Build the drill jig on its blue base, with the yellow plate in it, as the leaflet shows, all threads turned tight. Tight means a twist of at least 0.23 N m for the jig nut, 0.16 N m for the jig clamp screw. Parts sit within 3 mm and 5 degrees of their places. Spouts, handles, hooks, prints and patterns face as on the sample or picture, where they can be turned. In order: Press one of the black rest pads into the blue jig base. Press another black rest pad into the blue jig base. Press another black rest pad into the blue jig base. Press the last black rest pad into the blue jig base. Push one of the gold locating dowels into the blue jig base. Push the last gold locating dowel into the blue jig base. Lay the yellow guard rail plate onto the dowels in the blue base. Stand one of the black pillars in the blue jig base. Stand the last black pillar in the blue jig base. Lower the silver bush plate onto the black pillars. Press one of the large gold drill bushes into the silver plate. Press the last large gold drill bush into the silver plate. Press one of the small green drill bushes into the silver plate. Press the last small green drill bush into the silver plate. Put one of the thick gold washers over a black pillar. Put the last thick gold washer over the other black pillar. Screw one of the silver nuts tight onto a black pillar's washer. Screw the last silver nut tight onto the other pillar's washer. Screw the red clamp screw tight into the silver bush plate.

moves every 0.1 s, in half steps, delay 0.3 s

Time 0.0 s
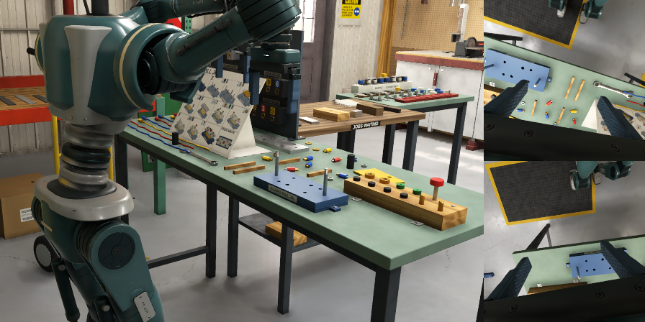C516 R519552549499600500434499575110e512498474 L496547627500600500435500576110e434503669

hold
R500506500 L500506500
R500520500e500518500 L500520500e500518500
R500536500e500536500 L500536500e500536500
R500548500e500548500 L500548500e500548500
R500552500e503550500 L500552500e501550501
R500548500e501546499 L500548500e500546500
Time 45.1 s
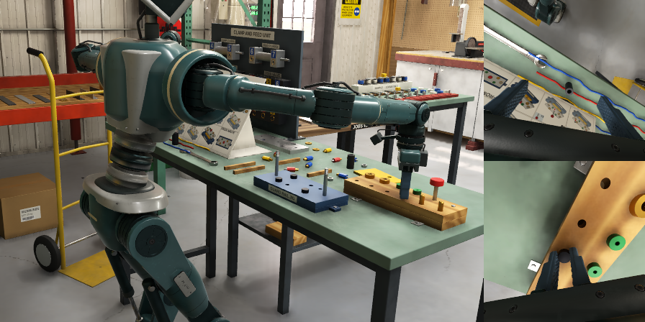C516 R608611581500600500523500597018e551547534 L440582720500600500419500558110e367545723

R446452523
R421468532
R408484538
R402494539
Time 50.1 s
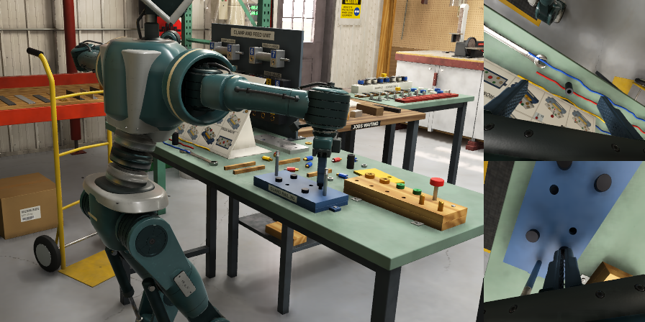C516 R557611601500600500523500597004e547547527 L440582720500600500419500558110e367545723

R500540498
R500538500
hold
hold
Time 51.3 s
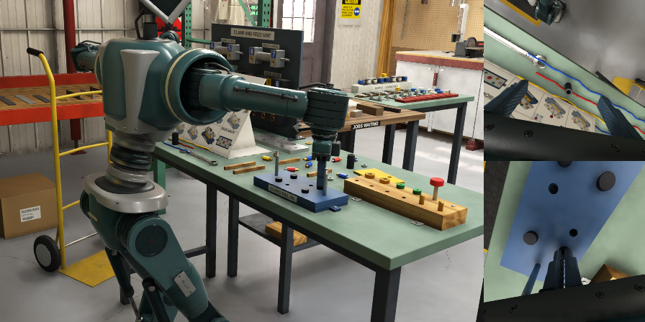C516 R557613601500600500523500597004e547548527 L439582720500600500419500558110e367545722

hold
R498500500
R498490500 L500502500
R500470498
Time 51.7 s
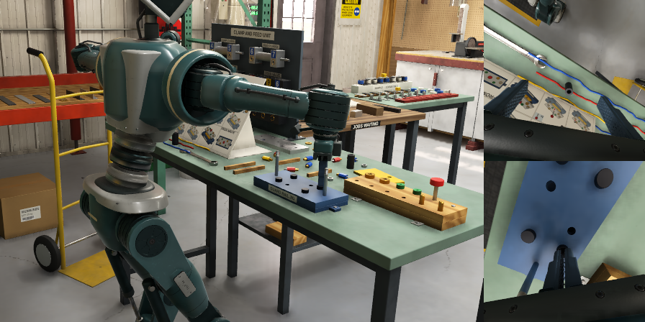C516 R558613601500600500523500597004e547548527 L440582720500600500419500558110e367545723

R506446497
R519430491
R537424481
R559432470
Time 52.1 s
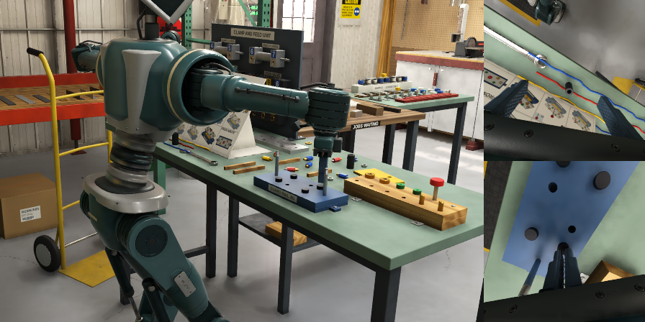C516 R558609601500600500523500597004e547547527 L440582720500600500419500558110e367545722

R574452458
R585476453500500502522
R590492449
R592500450
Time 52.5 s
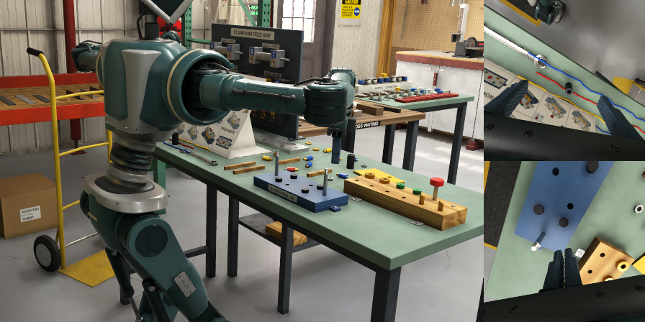C516 R567594596500600500523500597004e545544524 L440582720500600500419500558110e367545722

R592504450498502498500
R592504450e506494513
R592504448
R592506450
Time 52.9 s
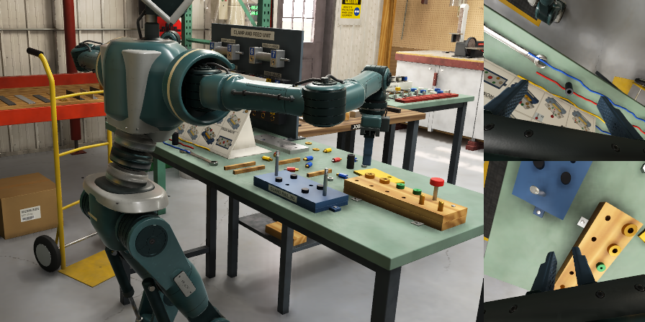C516 R586592586499600501523499597026e544544523 L440582720500600500419500558110e367545722

R590512449498500500500
R578522458
R559538470
R535544480
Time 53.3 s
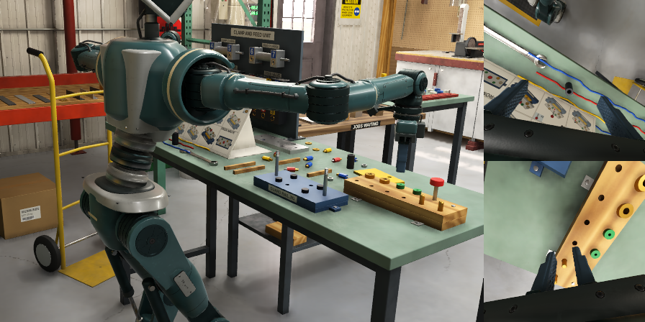C516 R605593576499600501524500597026e547543527 L440582720500600500419500558110e367545722

R515538492
R502524500
R500510502
R500502500
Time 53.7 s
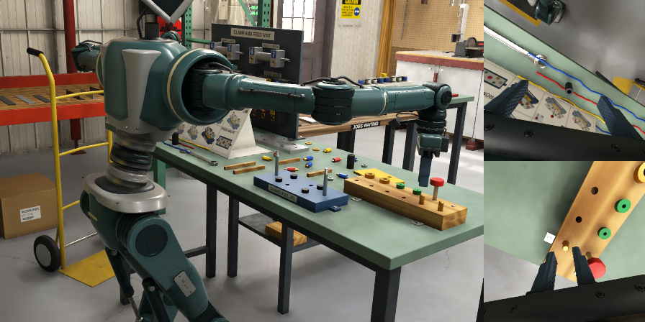C516 R616600570499600500524500597026e550545533 L440582720500600500419500558110e367545722

hold
hold
R502508502
R502518502
R502530502
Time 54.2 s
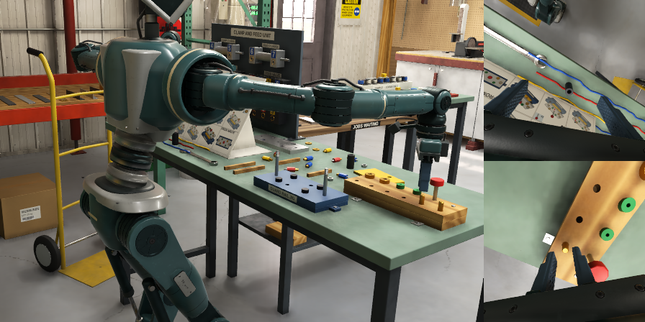C516 R616602570500600500524500597026e550546533 L440582720500600500419500558110e367545722

R502536500
R500530500
R500518500
R500508500
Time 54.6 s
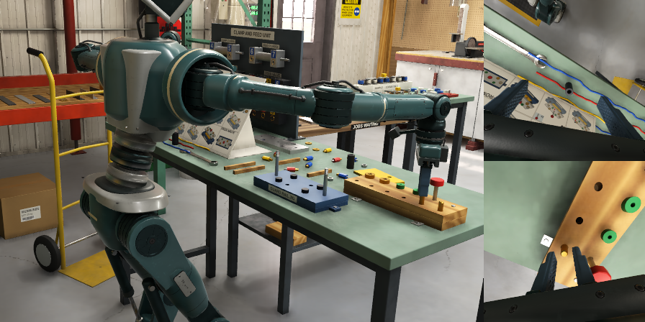C516 R616607570500600500524500597026e551547534 L440582720500600500419500558110e367545722

hold
hold
R500500500500498500474
hold
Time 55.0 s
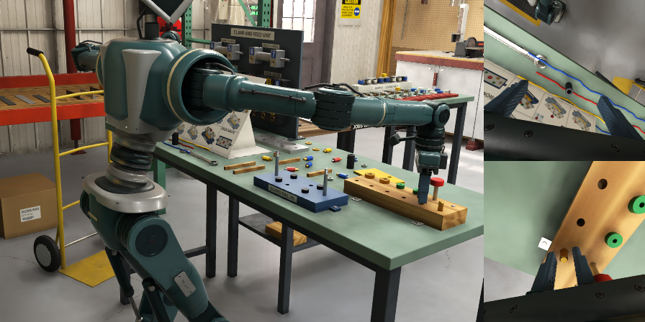C516 R616610570500600500524500597026e551548534 L440582720500600500419500558110e367545722

hold
hold
hold
hold
hold
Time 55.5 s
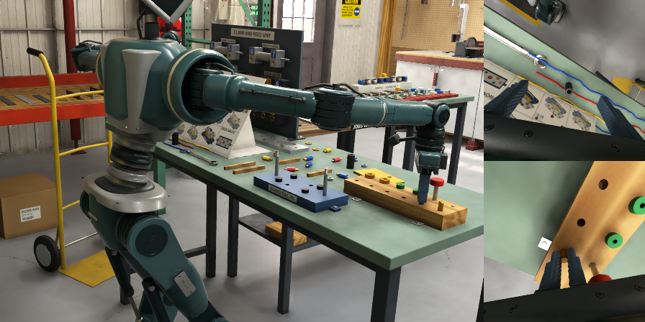C516 R616610570500600500523500597011e551548534 L440582720500600500419500558110e367545722

hold
R500490500
R500478500
R500464500
R496456501
R483448510
R463448519500502500500
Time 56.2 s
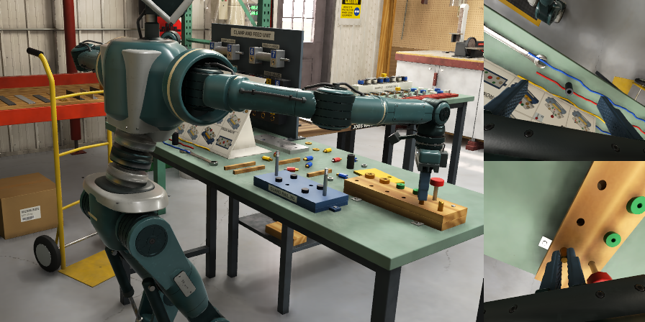C516 R616608570500600500523500597010e551548534 L440582720500600500419500558110e367545722

R437462532
R414482541
R403496546e477494463
R401500547
